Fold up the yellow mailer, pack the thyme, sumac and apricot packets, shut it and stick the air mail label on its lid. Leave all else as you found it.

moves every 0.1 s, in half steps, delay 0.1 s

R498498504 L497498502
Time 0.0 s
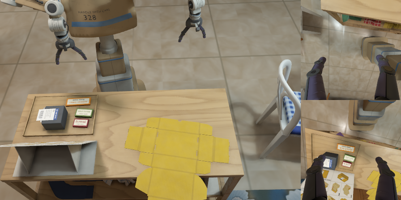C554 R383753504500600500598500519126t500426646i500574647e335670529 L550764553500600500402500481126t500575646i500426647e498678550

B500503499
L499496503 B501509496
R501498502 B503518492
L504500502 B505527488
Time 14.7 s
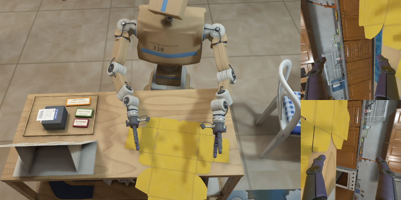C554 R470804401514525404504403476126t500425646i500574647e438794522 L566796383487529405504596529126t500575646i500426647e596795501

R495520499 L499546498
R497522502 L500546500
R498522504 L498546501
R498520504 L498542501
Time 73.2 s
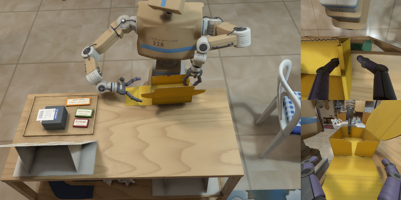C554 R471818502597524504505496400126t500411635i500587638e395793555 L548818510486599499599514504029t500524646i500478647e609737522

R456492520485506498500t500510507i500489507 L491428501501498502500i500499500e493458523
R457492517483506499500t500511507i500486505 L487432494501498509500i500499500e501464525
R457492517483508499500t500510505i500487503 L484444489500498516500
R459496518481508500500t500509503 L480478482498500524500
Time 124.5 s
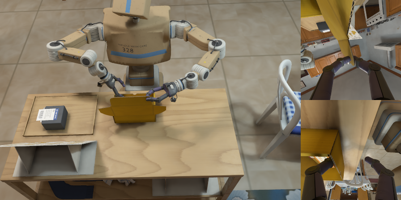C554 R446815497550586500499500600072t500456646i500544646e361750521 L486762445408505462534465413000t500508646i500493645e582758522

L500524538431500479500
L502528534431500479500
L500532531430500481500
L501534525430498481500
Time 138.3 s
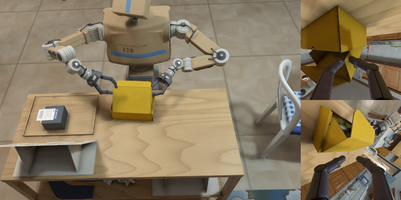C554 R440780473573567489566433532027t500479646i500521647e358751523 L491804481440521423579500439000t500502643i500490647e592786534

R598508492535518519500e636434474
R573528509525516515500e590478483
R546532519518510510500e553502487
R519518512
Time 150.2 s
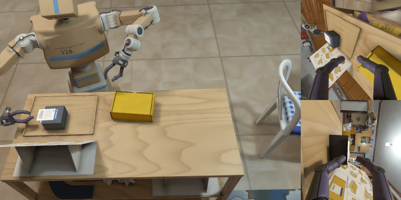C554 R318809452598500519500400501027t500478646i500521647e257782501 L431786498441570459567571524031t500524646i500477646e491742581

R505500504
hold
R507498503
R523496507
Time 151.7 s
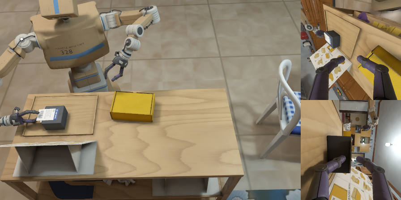C554 R329810454598500519500400500027t500478646i500521647e257786502 L431786498441570459567571524031t500524646i500477646e491742581

hold
hold
hold
Rt500506500i500494500
hold
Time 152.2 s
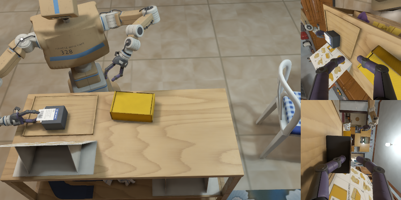C554 R329810454598500519500400500025t500479646i500520647e257786501 L431786498441570459567571524031t500524646i500477646e491742581

Rt500506500i500494500
Rt500506500i500494500
Rt500505500i500494500
Rt500506500i500494500
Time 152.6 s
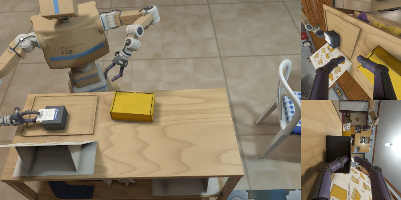C554 R329810454598500519500400500011t500487646i500514647e257786501 L431786498441570459567571524031t500524646i500477646e491742581

Rt500506500i500494500
Rt500506500i500494500
Rt500502499i500496498
Rt500510495i500483492
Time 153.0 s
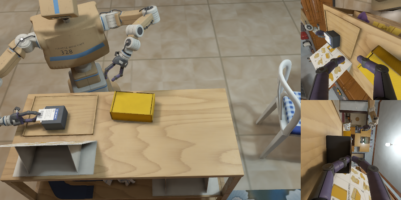C554 R329810454598500519500400500000t500493647i500508647e257786501 L431786498441570459567571524031t500524646i500477646e491742581

R503490505500500507500t500520488i500470481
R503476505501500521500t500528482i500462472
R505464504500500531500t500527483
R505460504499500533500i500463473
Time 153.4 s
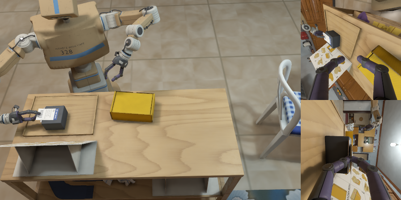C554 R330806454597513519513401500000t500495645i500506646e255780502 L431786498441570459567571524031t500524646i500477646e491742582

R502460503499500529500t500525484
R500462504498500520500
R498462504498498513500
R498462504
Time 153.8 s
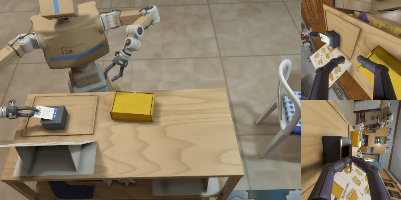C554 R329799454594528519528404501000t500495645i500506646e255770501 L431786498441570459567571524031t500524646i500477646e491742581

R498464504
R496464505500500500500
R511458507500502500500 L507498503501496502500
R543446514500506500500 L519498500505490504500
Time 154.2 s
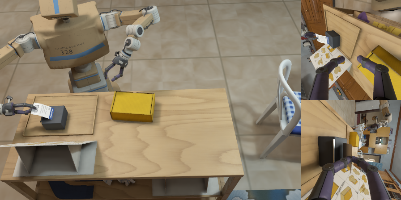C554 R329792454594529519529404501000t500495645i500506646e255766501 L431786498441570459566571524031t500524646i500477646e491742581

R575452523500510500500 L527500498509484506500
R593474530500518500500 L529502498509482506500
R602490534500522500500e491544512 L529500498507482508500
R607494538499524498500 L531500497507482508500
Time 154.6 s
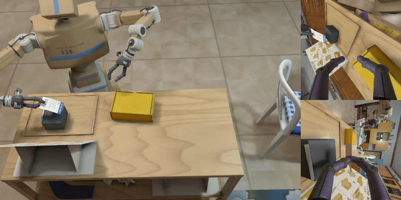C554 R349785459595530508531405497000t500495645i500506646e252774503 L437786497443569456558572538031t500524646i500477646e492744584

R604496537500524496500 L531500497509482506500
R607498538501526497500 L529500498509482506500
R604498537499524498500 L529498498509482506500
R605498539499524498500 L529500498509482506500
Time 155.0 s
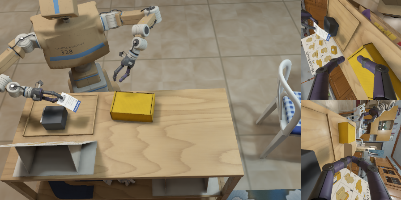C554 R369785465595530493529405492000t500495645i500506646e256778501 L443787496445569453550572548031t500524646i500477646e493745585

R605500539499524498500 L527500498509482506500
R607500538499524498500e593508460 L528500497509482506500
R608500540500524500500 L528500497509482506500
R605500539500524500500 L527500498509482506500
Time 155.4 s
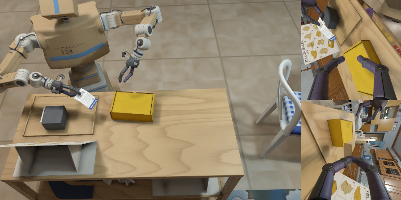C554 R396785473592529474527404487000t500495645i500506646e278781491 L451787495448570450537570561031t500524646i500477646e494746586

R604500537499524498500 L528498497507482508500
R607500538500524500500 L528498497507482508500
R605500539500524500500e640486504 L527500498508482505500
R605500539500524500500e639486516 L525500499508482505500
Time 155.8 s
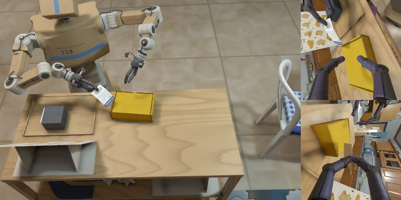C554 R416786479587529461524404483000t500495645i500506646e300781488 L457788494451570448526569568031t500524646i500477646e495746587

R582500532500520500500e613490525 L520498498508486505500
R539500518 L509498499504492502500
R507500508497504499500
hold
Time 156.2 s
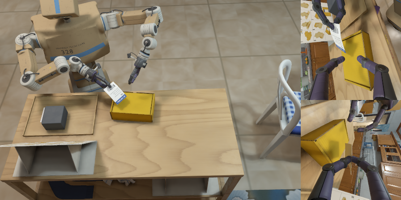C554 R430786484582529451522404481000t500495645i500506646e321779492 L461788493453571447518566573031t500524646i500477646e495746587

R498498504500500500500
hold
R498496501
Rt500524485i500463472 B500501499
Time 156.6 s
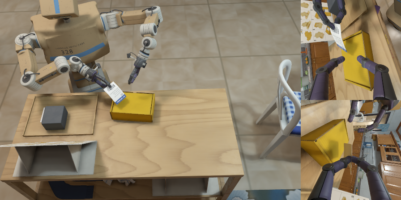C554 R430786484582529451522404481000t500495645i500506646e322779492 L461788493454571447518566573031t500524646i500477646e495747587

B499505495
B498511490
B497517485
B496523479
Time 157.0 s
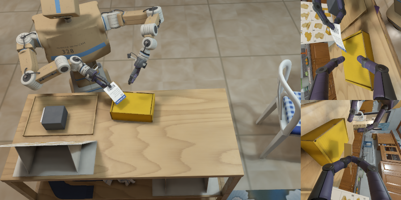C554 R431786484581529449522404481000t500495645i500506646e323779494 L461788493452571448519566572031t500524646i500477646e497747586

B496529473
B495535468
B494541463
B494546459
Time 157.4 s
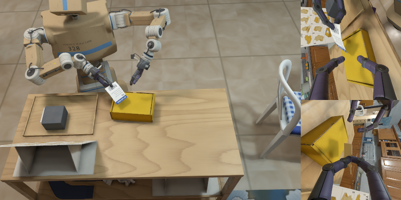C554 R433786485577529442520404479000t500495645i500506646e326779503 L464788491448571452526566570031t500524646i500477646e507747581

B493550455
B493554452
B493559448
B492561446
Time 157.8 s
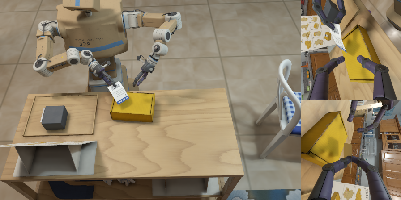C554 R438786486566529431516404476000t500495645i500506646e336779522 L470788487441571461537566565031t500524646i500477646e528747568

B492563443
B492565441
B492566441
B492567440
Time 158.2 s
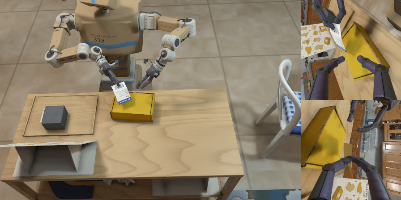C554 R444786486553529420512404473000t500495645i500506646e350779540 L476788481435571472548566558031t500524646i500477646e547747551

B492566441
B492568440
B492565442
B492563443
